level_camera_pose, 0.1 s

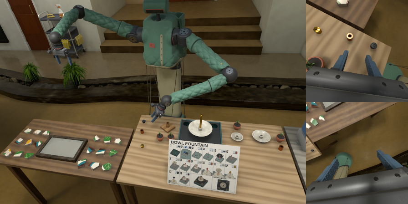R -774 721 1511, 0 100 0, -93 0 37, 110. L -106 1149 1253, -59 81 -3, -4 0 100, 50. Base. Camera 1263, -6 62 79, 100 9 0
R306680628500600500407500537110 L473787563441581497496500600050 B500500500

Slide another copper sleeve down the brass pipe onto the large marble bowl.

L461794560442581497495500600050
